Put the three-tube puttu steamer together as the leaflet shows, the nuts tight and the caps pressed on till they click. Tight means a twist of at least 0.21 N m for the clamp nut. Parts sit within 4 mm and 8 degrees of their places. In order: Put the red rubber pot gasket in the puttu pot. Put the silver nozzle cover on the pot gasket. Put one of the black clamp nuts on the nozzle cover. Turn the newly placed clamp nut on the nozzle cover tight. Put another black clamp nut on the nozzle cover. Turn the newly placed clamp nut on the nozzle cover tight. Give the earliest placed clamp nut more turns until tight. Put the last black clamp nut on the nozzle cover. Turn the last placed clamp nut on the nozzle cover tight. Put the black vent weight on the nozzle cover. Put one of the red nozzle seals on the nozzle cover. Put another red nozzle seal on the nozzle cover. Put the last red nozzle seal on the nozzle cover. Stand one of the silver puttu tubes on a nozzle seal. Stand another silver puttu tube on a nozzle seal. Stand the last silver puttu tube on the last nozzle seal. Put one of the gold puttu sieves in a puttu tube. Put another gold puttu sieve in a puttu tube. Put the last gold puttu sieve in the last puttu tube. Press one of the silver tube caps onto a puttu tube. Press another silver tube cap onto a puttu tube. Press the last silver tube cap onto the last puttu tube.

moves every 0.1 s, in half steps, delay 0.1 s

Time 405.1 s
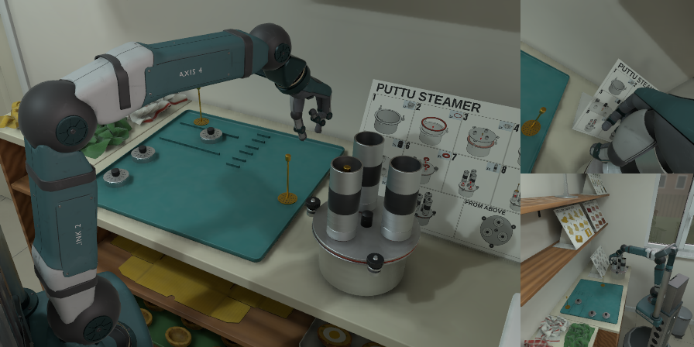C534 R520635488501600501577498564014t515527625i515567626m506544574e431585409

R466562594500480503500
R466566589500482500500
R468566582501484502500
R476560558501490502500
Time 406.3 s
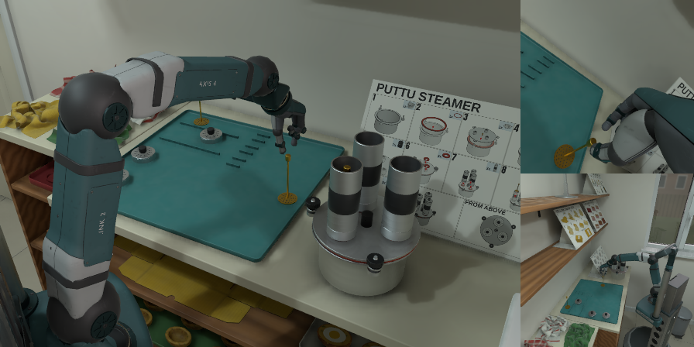C534 R511659512500600500565500576014t515527625i515567626m506544574e439588422

R500536500
R500522500
hold
hold
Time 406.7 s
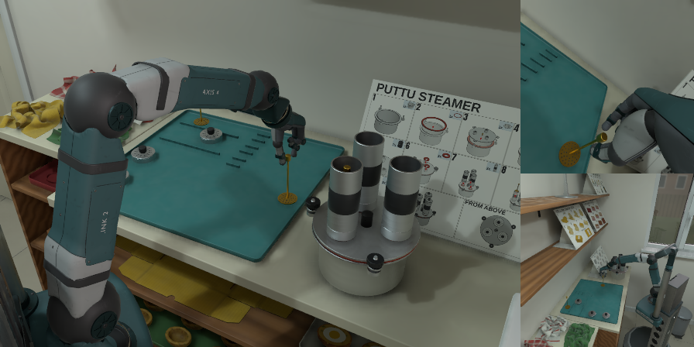C534 R512665512500600500565500576014t515527625i515567626m506544574e440589423

hold
Rt500506500i500494500
hold
Rt500505500i500494500
Rt500505500i501494500
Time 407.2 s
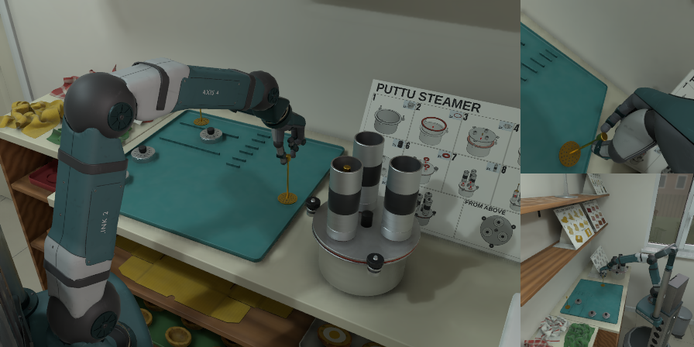C534 R512665512500600500565500576007t515531625i515563626m506544574e440589423

Rt500505500i501494500
Rt500506500i501493500
Rt500504498i500495498
Rt501509496i501491496m500500498
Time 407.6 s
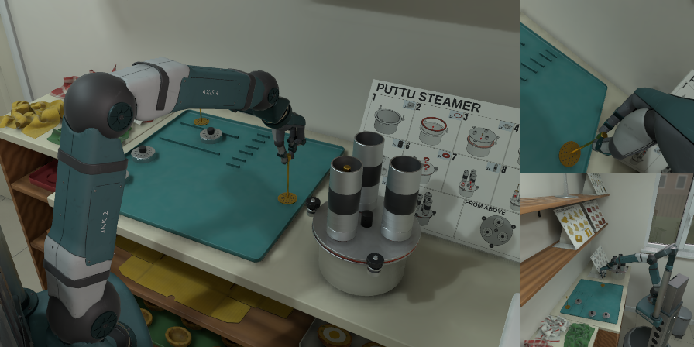C534 R511665512500600500565500576002t515534625i516558627m506544574e440589423

Rt501514495i502487495m500500497
Ri502487495m500500497
R500488500m500500497
R500468500m500500497
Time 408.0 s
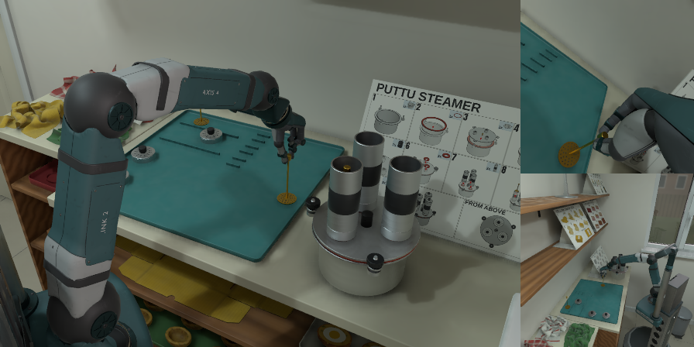C534 R511665512500600500565500576001t515535624i516557626m506544571e440589423

R500442500t502512496i502489496m500500497
R500420500t501508498i501493498m500500497
R502406499t501506498i501495498m500500497
R502396499i501494498m500500497
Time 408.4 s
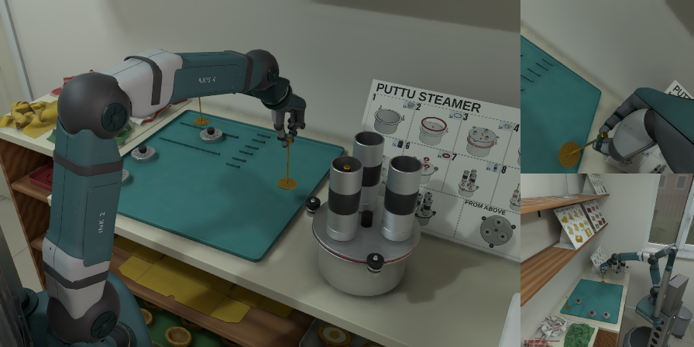C534 R512652512500600500565500576001t515535624i516557626m506544567e439588421

R503392495
R506394492
R514396482500504500500
R522400473500506500500t501507498i501493498
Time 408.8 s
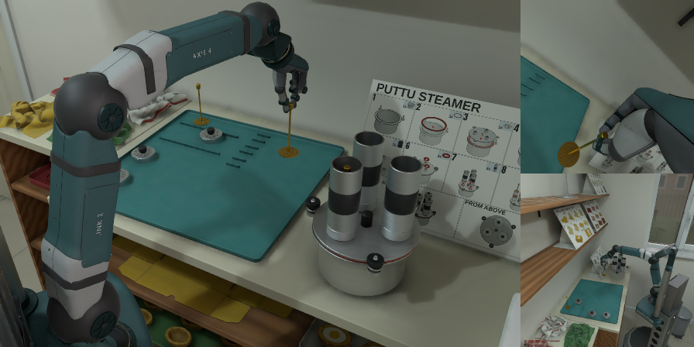C534 R512633511500600500566500575001t515534624i516558626m506544565e438588420

R529404464500510500500t501508498
R538412453500512500500t501509497i501491497m500501499
R546422443500514500500t502511497i502490496m500501498
R552430435500516500500t502512497i502488496
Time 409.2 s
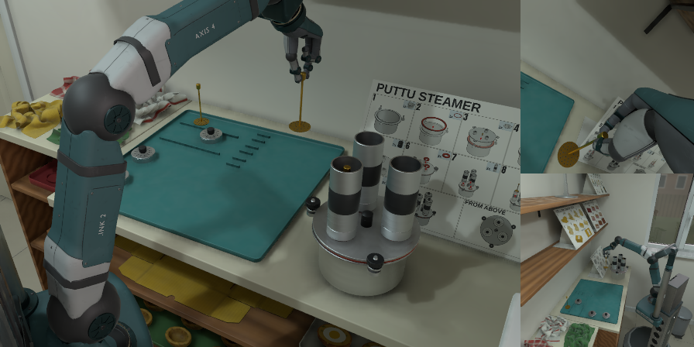C534 R518612504500600500570499571001t515535624i516558626m506544565e441588421

R557438431498518501500t501513496
R561446427498520501500i502487496
R565456422500520500500t501513496i502486495
R568466417500522500500
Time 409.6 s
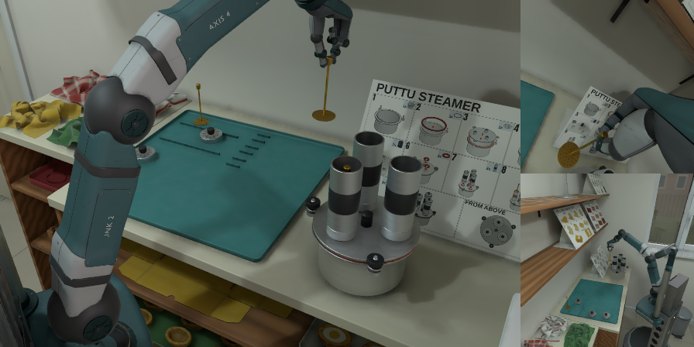C534 R530598489500600500580500560001t515535624i516557626m506545563e447590422

R568476414500522500500t502513496
R568488417500520500500
R556504430499516498500
R537520454499510498500
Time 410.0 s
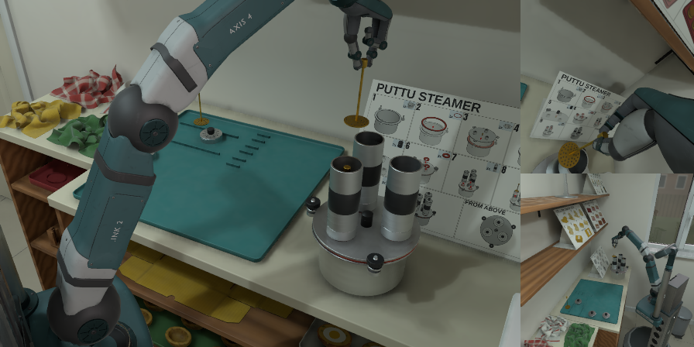C534 R544594472500600501588500547001t515535624i516557626m506545563e455593421

R519524476500506500500
Rt501511497i502489496
Rt501507498i501493498
Rt501506498i501494498
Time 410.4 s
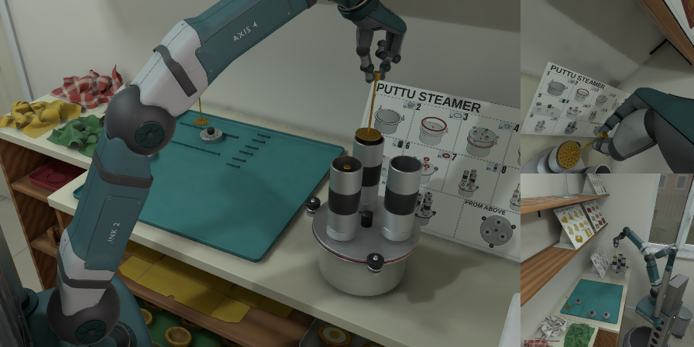C534 R547597468500600500590500543001t515535624i516557626m506545563e455592419

Rm500499501
R500502500
R499506498500498497500m500500502
R499508498502498496500
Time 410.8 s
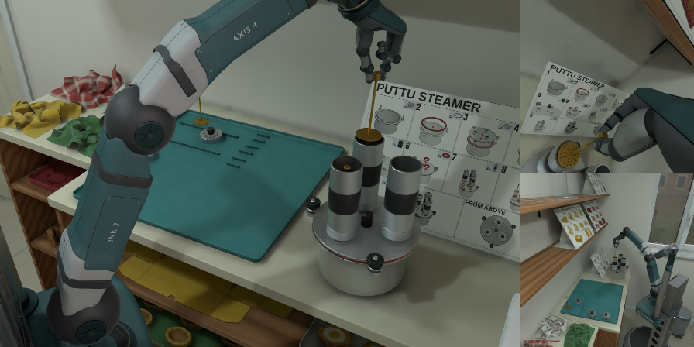C534 R547597468500600500590500543001t515534624i516558626m506544564e455592419

R499508498
R500510500
R500512500500500500500
R500510500
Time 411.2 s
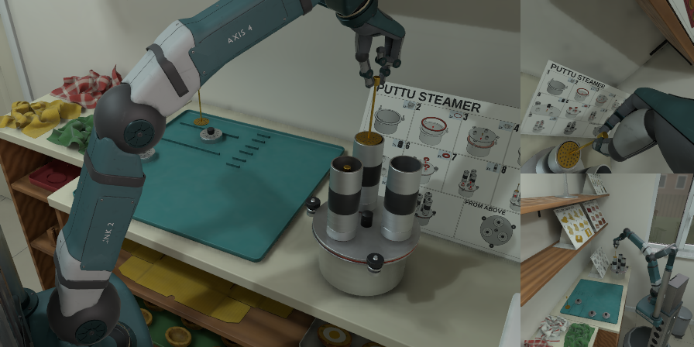C534 R547600468502600501590498544002t515534624i516558626m506545565e452591417

R500506500
hold
hold
R500502500
R500522500
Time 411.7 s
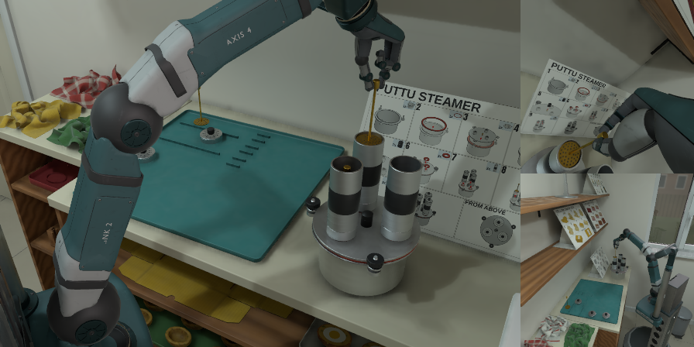C534 R547601468502600501590498544002t515534624i516558626m506545565e451590417

R500544500
R499556498
R500560500
R502562499
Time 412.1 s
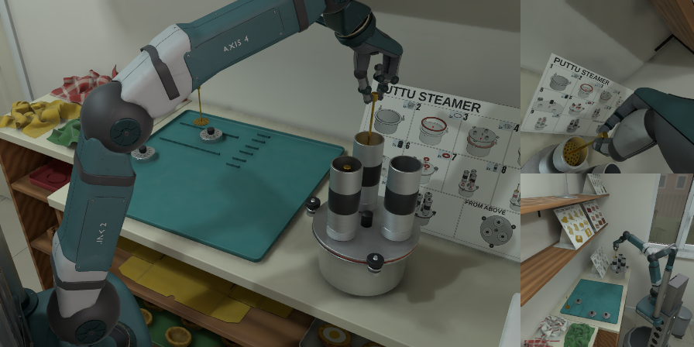C534 R547608468502600501590498544002t515534624i516558626m506545565e447589415

R500560500
R499554498
R500546500
R502540499
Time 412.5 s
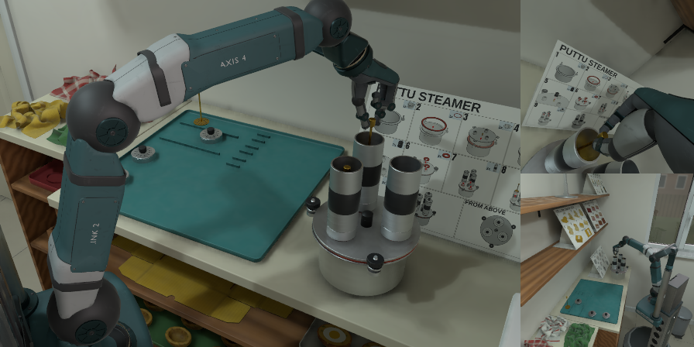C534 R547621468502600501590498544002t515534624i516558626m506545565e444588413

R500534500
R500518500
R500506500
hold
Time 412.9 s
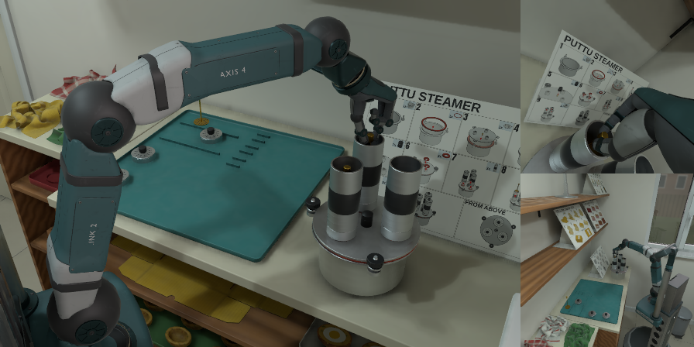C534 R547628468502600501590498544002t516534624i516558626m506545565e443587413

hold
Rt501505499i501495499
Rt500502500i500498500
Rt500499500i500501500
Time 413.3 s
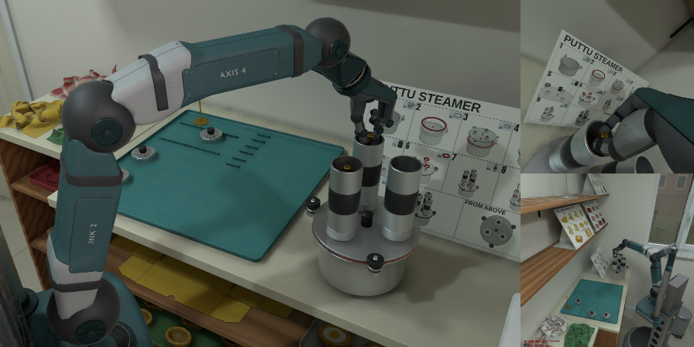C534 R547628468502600501590498544002t516534624i516558626m506545565e443587413

Rt500497500i500503500
Rt500495499i499505499
Rt500493499i499509499m500499503
Rt500495500i499506500m500499505
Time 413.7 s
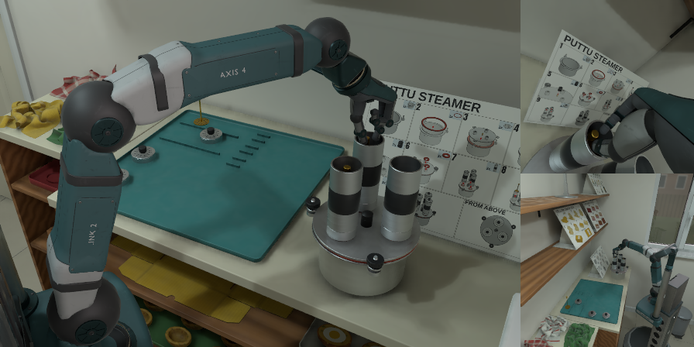C534 R547628468502600501590498544006t515531624i516561626m506545565e443587413

Rm500501504
R498498501i500504501m500501503
R489488515501500502500t500496501i500505500m500500502
R477478534504498502500m500500502
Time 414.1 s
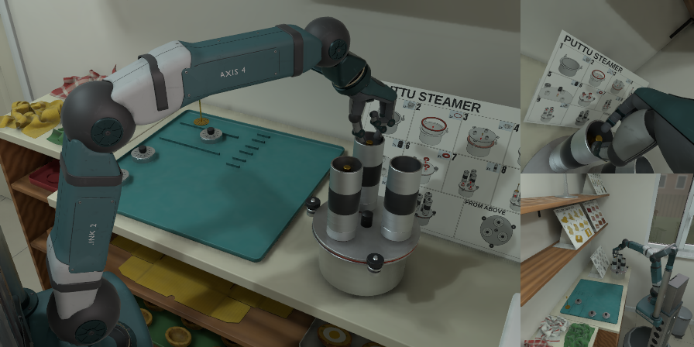C534 R547628468502600501590498544010t515529624i515564625m506545570e443587413

R461484558508498503500t499495501i499506501m500500502
R447498579511498506500t500499500i500501500
R439506591512496508500i500499500
R436508594514496507500t500501500i500498500m500499501
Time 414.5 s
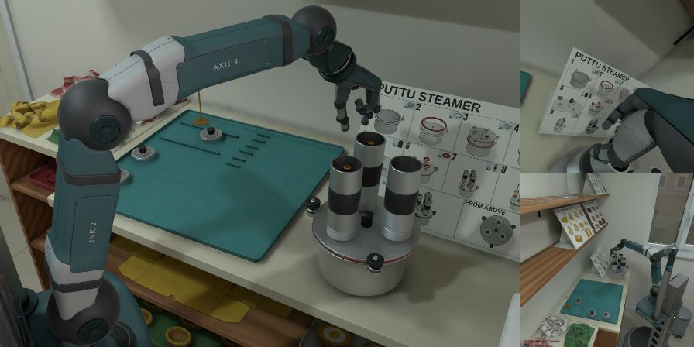C534 R540625479499600506589498545016t515525625i515569626m506545572e441587414

R434508595514496507500t500501500
R434508595512494508500m500499501
R434508595512494508500
R434508595514496507500
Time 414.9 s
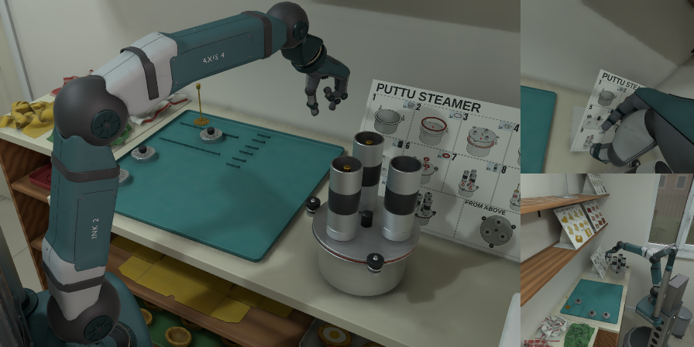C534 R527627498494599514588498548014t515527624i515567626m507544574e439587417

R434510595514496507500
R434512595512496508500
R436512596512496508500
R434514595512496508500
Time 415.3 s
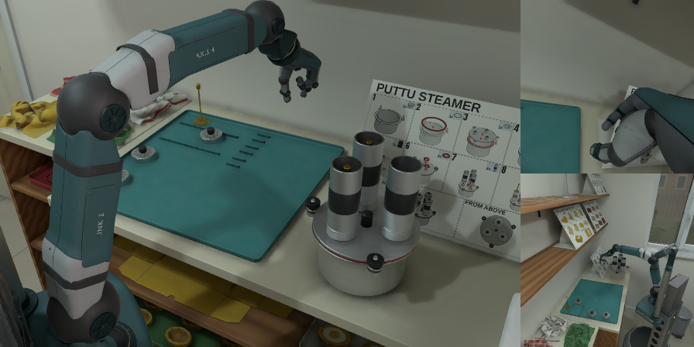C534 R514629518488597523586499551014t515527624i515567626m507543574e439588421

R433518593512496508500
R433518593512496508500
R435520592512496508500
R437524592512496508500
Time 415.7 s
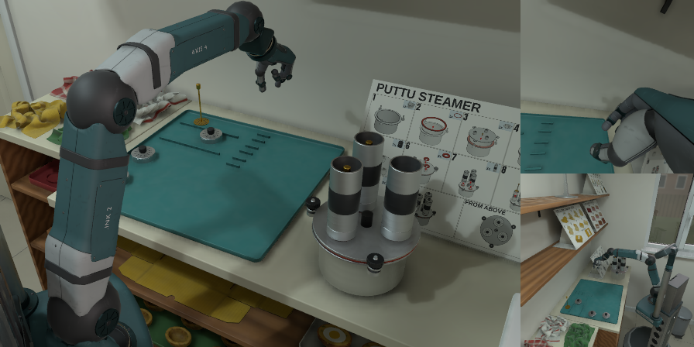C534 R501632537482594530585499553014t515527624i515567626m507543574e440590429

R437528592514496507500
R436530591514496507500
R438530590512496508500
R439532588512496508500
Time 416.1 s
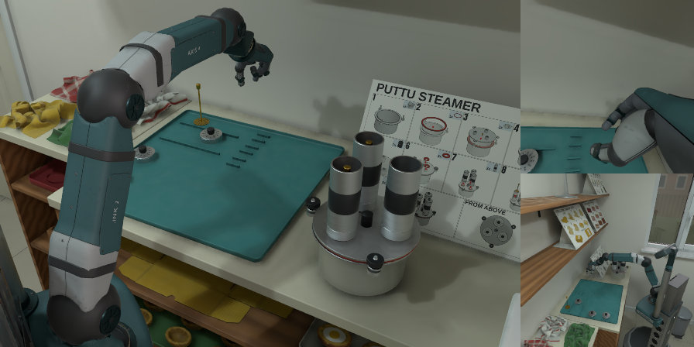C534 R488638556476590537583499556014t515527624i515567626m507543574e440594438

R439534588512498508500
R438534587512498508500
R439534588512498508500
R439534588512496508500
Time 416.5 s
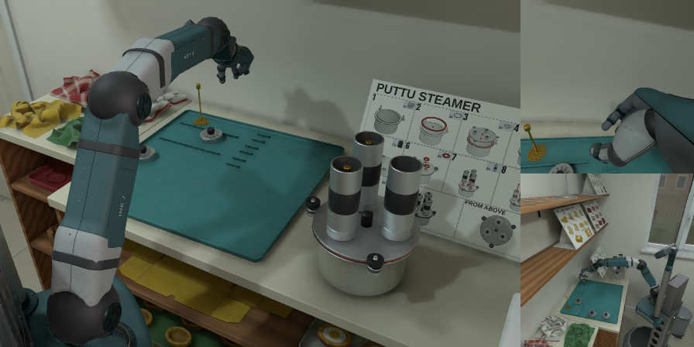C534 R475644575469585543581500558014t515527624i515567626m507543574e440600449

R439534588512496508500
R441532587512498508500
R442534586511498509500
R445532583512498508500
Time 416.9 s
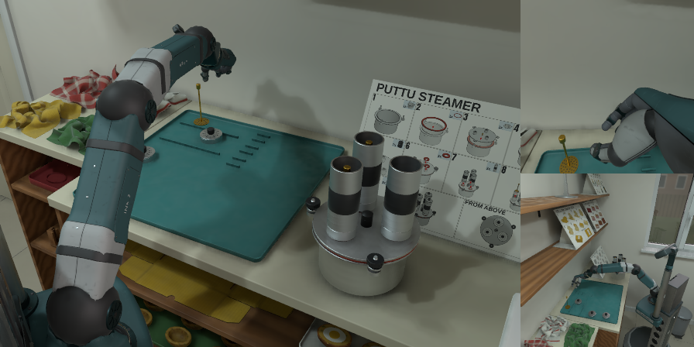C534 R464650591464580548580500560014t515527624i515567626m507543574e439610462

R455526567511498506500
R467518547507498505500
R484508524505500503500
hold
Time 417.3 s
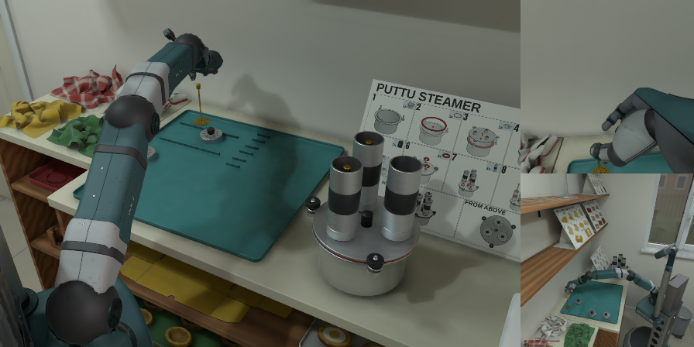C534 R453656608459575553579500561014t515527624i515567626m507543574e437623473

hold
hold
R500518500
R500536500
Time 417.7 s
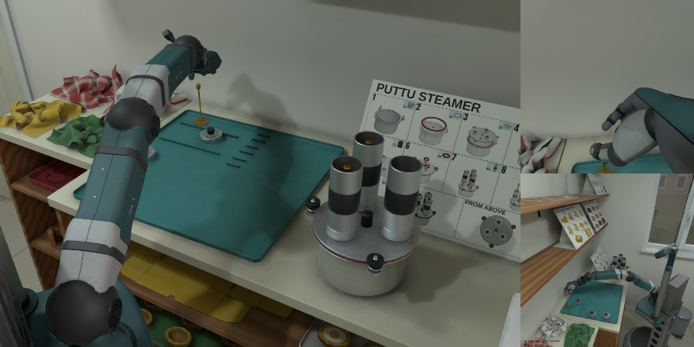C534 R452657609459574554579500561014t515527624i515567626m507543574e437623474

R500542500
R501536502
R502522499
hold
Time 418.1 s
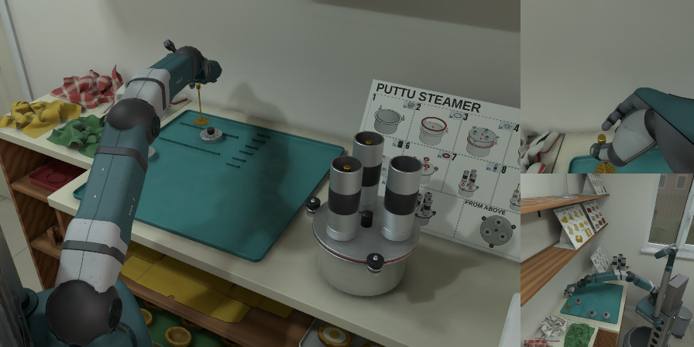C534 R452664609459573554579500561014t515527624i515567626m507543574e437624474

hold
R500500500
Rt500505500i500495500
hold
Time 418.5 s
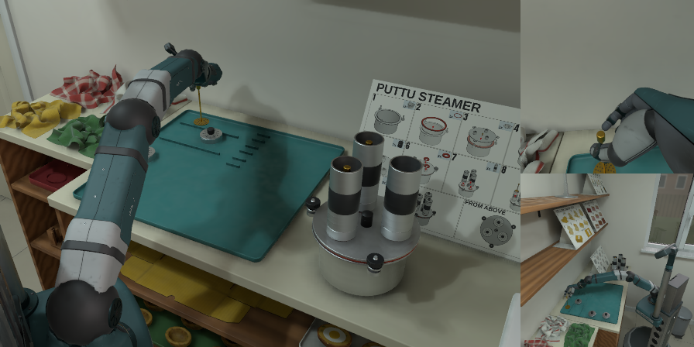C534 R452666609459573554579500561013t515527624i515567626m507543574e437624474

Rt500505500i500494500
Rt500505500i500494500
Rt500504500i501494500
Rt500504500i501494500
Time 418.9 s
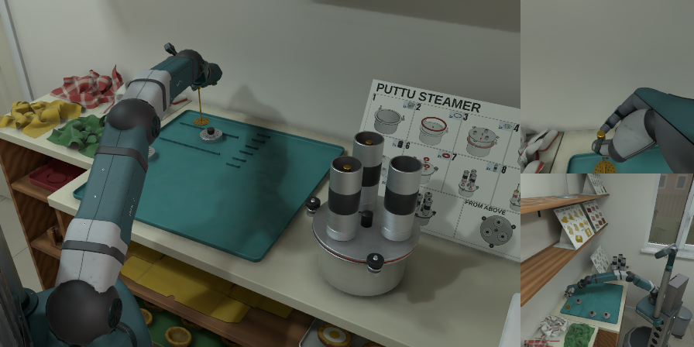C534 R452666609459573554579500561003t515533625i516560626m507543574e437624474

Rt500502499i501497499
Rt500507497i501493497m500500499
Rt501512496i502488495m500500497
Rt502514495i502487495
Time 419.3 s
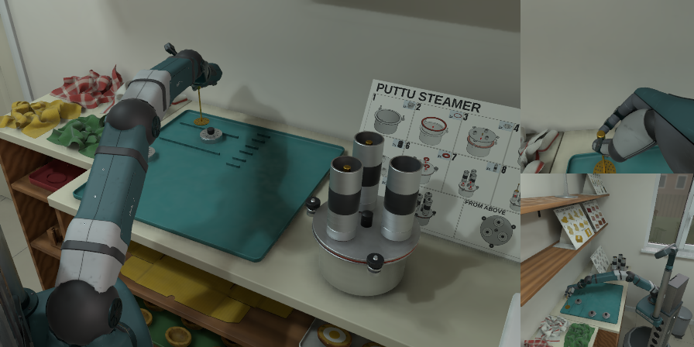C534 R452666609459573554579500561001t515534624i516557625m507543573e437624474

R502494499t502513496m500500497
R505478493t501509498i501492498m500500497
R511458482500502500500t500505499i500495499m500500497
R527446458500504500500t501505499m500500497
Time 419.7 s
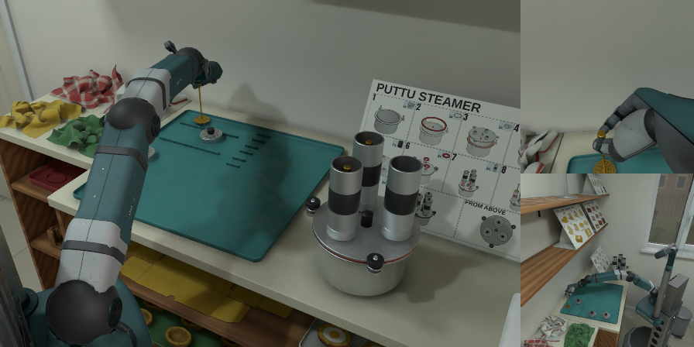C534 R453663608459574554579500561001t515535624i516558626m507544569e437623474

R543444433500508500500i501494498m500500497
R552444417500510500500t501506498m500500497
R555446414498510501500t501508498i501492497
R557448413497512500500t501509497i501491497m500501498
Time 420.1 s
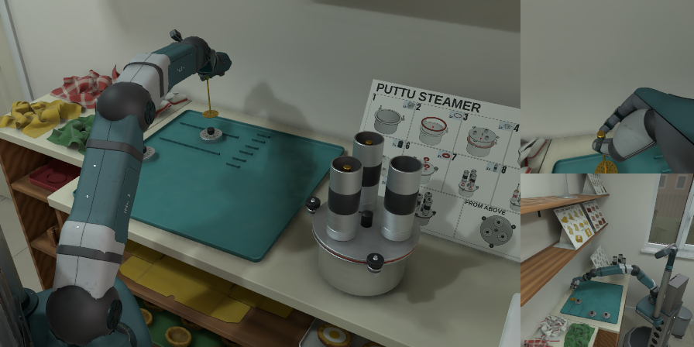C534 R461652594462573557583499556001t515534624i516558626m507544566e438610463

R557448413497512500500t501510497i501490497m500501498
R557446413499512498500t502512496i502489496
R557446413500512500500t502513496i502488495
R557446413498514501500m500500499
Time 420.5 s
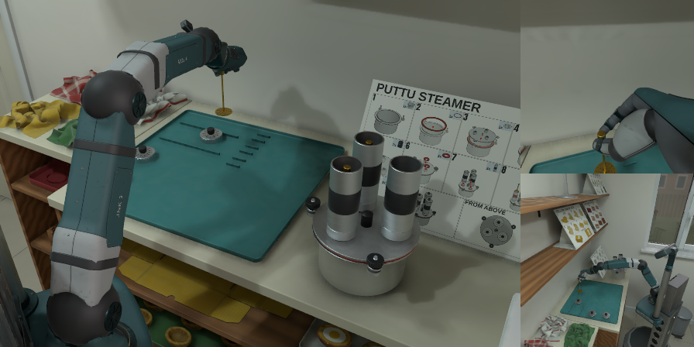C534 R473641577467573560587499549001t515535624i516557625m507545564e438598447

R558446412497514500500
R558448412499514498500
R557448413499514498500
R557448413498516501500
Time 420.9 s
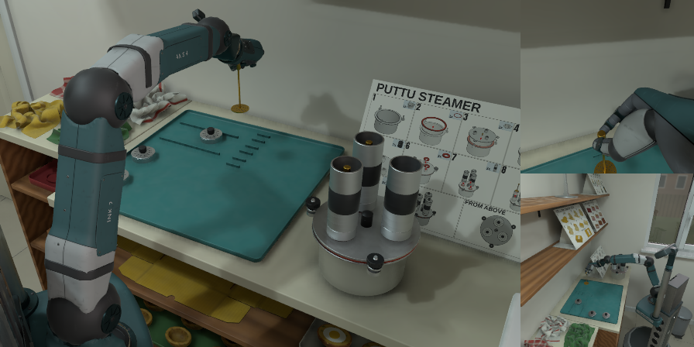C534 R485630559473573563592499540001t515535624i516557625m507545563e437591433

R558448412498516501500
R558448412499516498500
R560450410499516498500
R560452410498518501500
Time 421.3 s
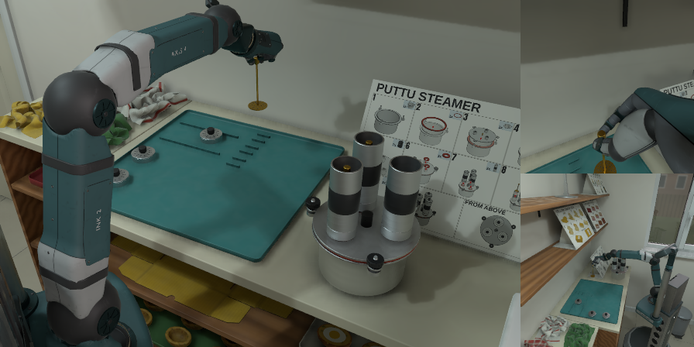C534 R496619540481573565596499529001t515535624i516557625m507545563e434587421

R560454410498520501500
R561456409500520500500
R563458408499520498500
R561458406499520498500
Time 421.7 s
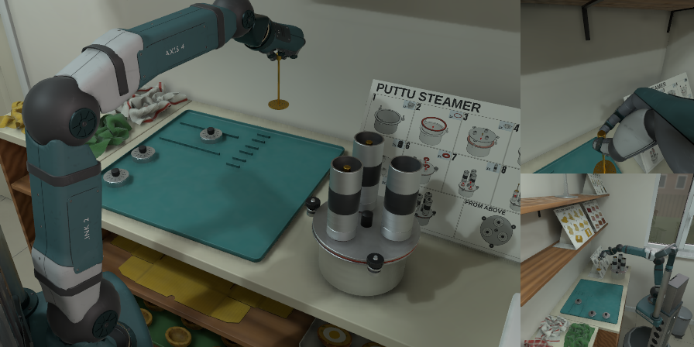C534 R508609522490573567599500515001t515535624i516557625m507545563e431586412

R561460406500522500500
R561462406500522500500
R563464405498522501500
R564464404497524500500
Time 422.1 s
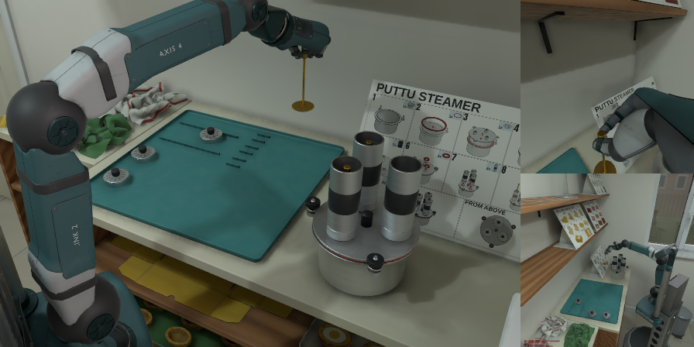C534 R520601503500573568600500500001t515535624i516557625m507545563e427585407

R564464404499524498500
R564464404500524500500
R564466404500524500500
R564466404499524498500
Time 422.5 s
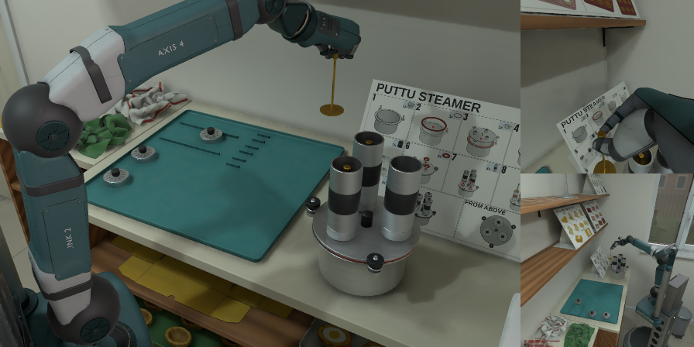C534 R533594484511573567599500483001t515535624i516557625m507545563e427585406

R563464402499524498500
R563466402500524500500
R564468404500524500500
R566474402500524500500
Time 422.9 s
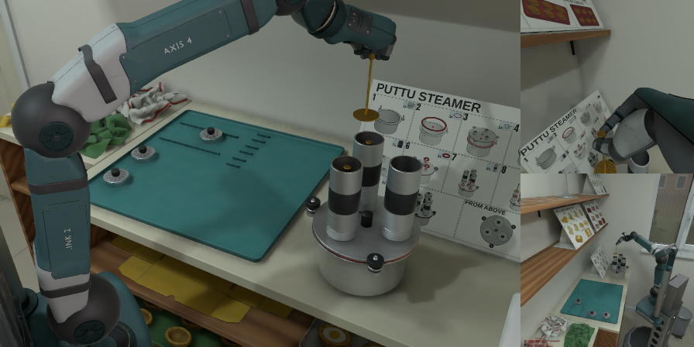C534 R546587465522573564594500467001t515535624i516557625m507545563e430585406

R561486403499522498500
R551520418499518498500
R539552439500514500500
R522564465500508500500
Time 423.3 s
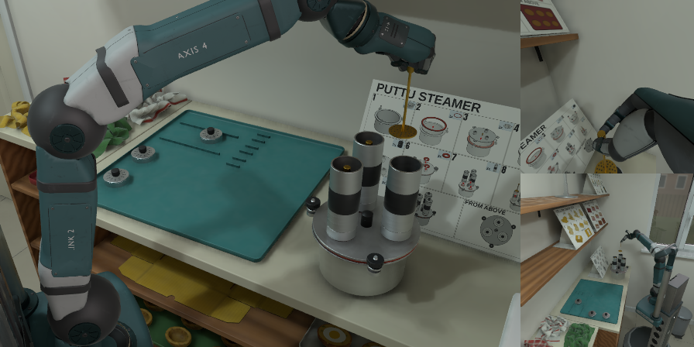C534 R557588448531573560589500454001t515535624i516557625m507545563e434585407

R510558484
R502534493
Rt502509498i501492498
Rt502505499i501496499
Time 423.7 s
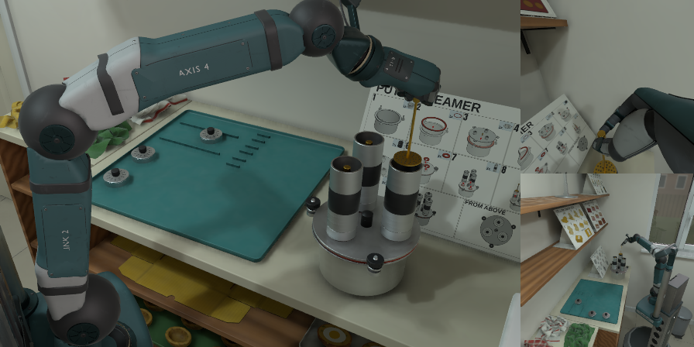C534 R559597445533573560588500452001t515535624i516557625m507545563e432585406

Rm500500501
R500500500t501505498i501494498
R497504500499500498500m500500502
R496508501500498497500
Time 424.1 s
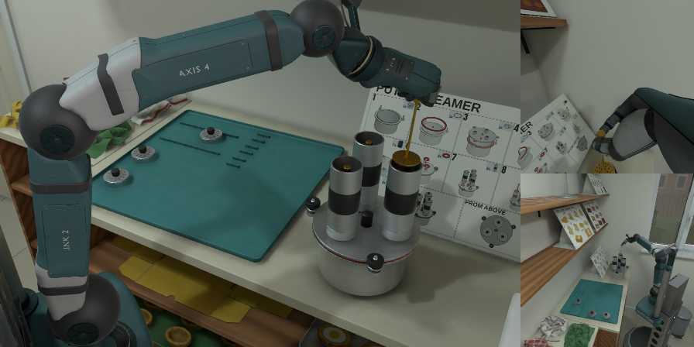C534 R559597445533573559588500452002t516534624i516558625m507545564e432585406

R496510501
R498510501
R500510500
R500510500
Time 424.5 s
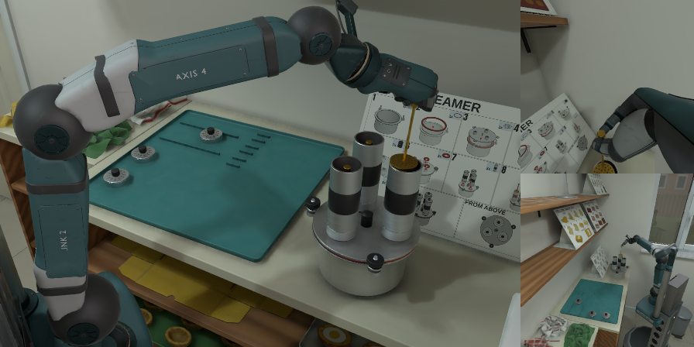C534 R558600445533573559588499452002t516534624i516558625m507545565e430585405

R500508500
Rt499506499
hold
hold
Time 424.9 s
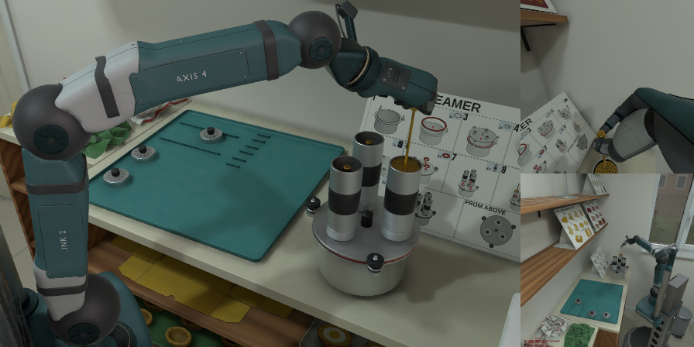C534 R558601445533573560588499452002t516534624i516558625m507545565e430585405

hold
R502512499494496502500
R503524500488492505500
R503530500485490508500
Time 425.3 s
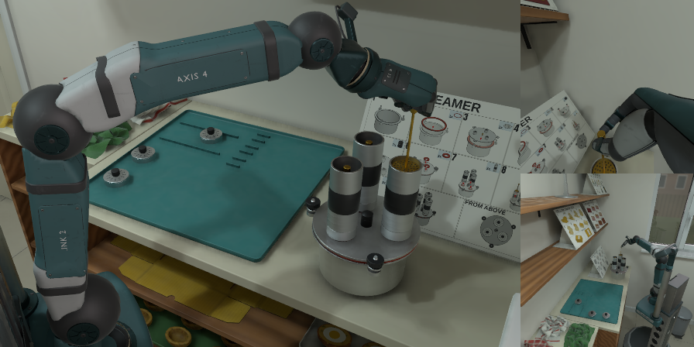C534 R558603445532575558589498454002t516534624i516558625m507545565e430585405

R501532502485490508500
R501532502485488508500
R504532502484488506500
R504530502484488506500
